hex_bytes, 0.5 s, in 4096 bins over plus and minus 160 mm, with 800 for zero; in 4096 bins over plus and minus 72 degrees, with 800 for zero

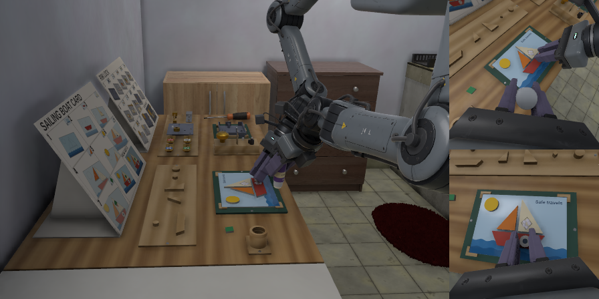R 100 467 1042, -54 82 -18, -32 0 95, 21. L 135 386 906, -35 78 52, 83 0 56, 29. Base. Camera 508, 1 35 94, 100 -2 0

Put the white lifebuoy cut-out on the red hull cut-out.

7C380F85C8078017F7B3D800800800800800800D5A800800800
